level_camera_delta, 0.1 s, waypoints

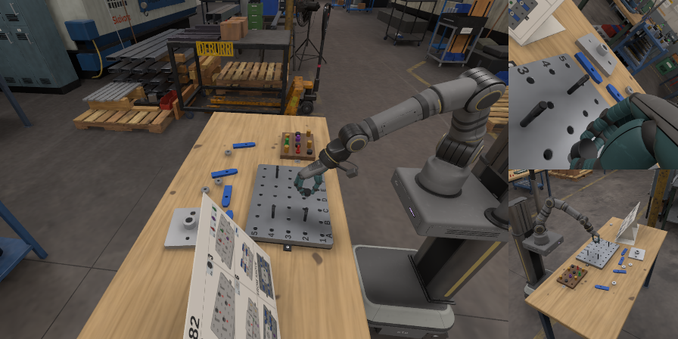R 162 541 583, 0 100 0, -100 0 1, 17, tips 13 22 104, 18 52 106, 3 51 105. Base. Camera 633, -1 61 79, 100 1 0

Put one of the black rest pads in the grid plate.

R497533485500494500486t501511497i499491497m500497499 B500500500
